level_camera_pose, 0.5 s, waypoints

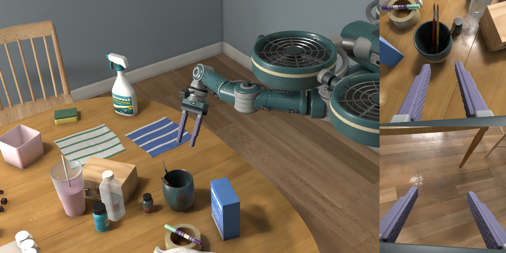R 444 1113 1703, -71 70 -4, -17 -12 98, 80. L -69 1059 1446, -30 82 -49, -86 0 52, 40. Camera 1255, -3 57 82, 100 5 0
R611778676429570496483488598080 L483765611470582451414500552040

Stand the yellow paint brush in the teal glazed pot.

done
